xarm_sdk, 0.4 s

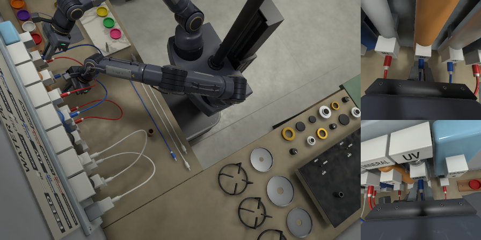R 701 -224 1133, 63 14 -76, 1 -99 -17, 14. L 699 -136 963, 65 -8 -76, -1 -100 9, 12. Base. Camera 661 384 2087, -29 -16 -94, -86 48 18
right.set_servo_cartesian([701.0, -223.6, 1133.5, -167.3, -38.8, -7.4])
right.set_gripper_position(104)
left.set_servo_cartesian([699.4, -136.1, 962.8, 173.0, -40.1, 4.1])
left.set_gripper_position(96)
base.move(0.0, 0.0, 0.0)

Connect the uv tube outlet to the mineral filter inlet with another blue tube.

right.set_servo_cartesian([697.8, -221.2, 1133.8, -167.3, -38.5, -7.0])
right.set_gripper_position(220)
left.set_servo_cartesian([696.3, -133.8, 962.1, 173.5, -39.7, 3.9])
left.set_gripper_position(198)
base.move(-0.3, 0.1, 0.0)
